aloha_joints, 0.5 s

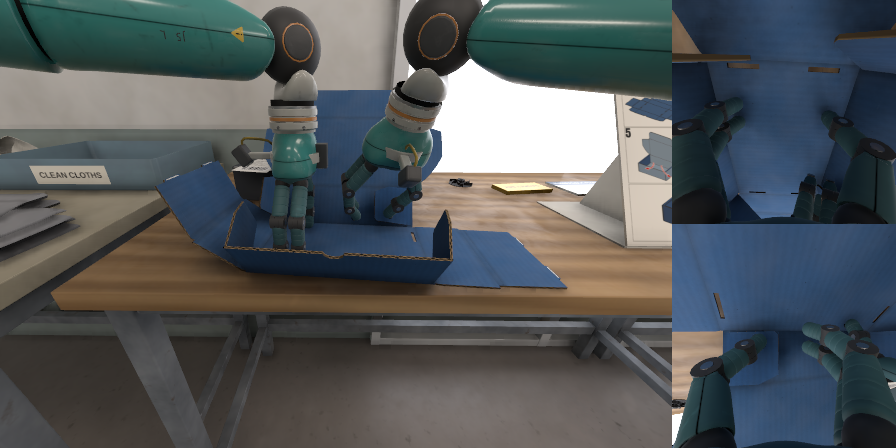R joints 81 45 -56 99 57 -79 -27, 573 -68 42, 35 17 -92, -10 98 15, 39, tips 0 -28 145, 12 28 146, -12 28 146. L joints 93 36 -69 81 -102 88 57, 535 46 18, -1 0 -100, 99 -13 -1, 86, tips 0 51 145, 12 -52 146, -12 -52 146. Torso joints 418. Base. Head -1 26. Camera 191 -1 200, 90 -2 -44, -2 -100 0
[1.632, 0.627, -1.197, 1.422, -1.777, 1.534, 0.999, 0.69, 0.000, 0.051, 0.145, 0.012, -0.052, 0.146, -0.012, -0.052, 0.146, 1.410, 0.783, -0.969, 1.733, 0.994, -1.383, -0.472, 0.31, 0.000, -0.028, 0.145, 0.012, 0.028, 0.146, -0.012, 0.028, 0.146, 0.418, 0.000, 0.000, 0.000, -0.017, 0.452]

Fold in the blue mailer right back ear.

[1.618, 0.626, -1.208, 1.426, -1.795, 1.515, 1.005, 0.66, 0.000, 0.051, 0.146, 0.012, -0.050, 0.147, -0.012, -0.049, 0.147, 1.327, 1.029, -0.783, 1.831, 1.354, -1.296, -0.674, 0.31, 0.000, -0.028, 0.145, 0.012, 0.028, 0.146, -0.012, 0.028, 0.146, 0.416, 0.000, 0.000, 0.000, -0.016, 0.451]
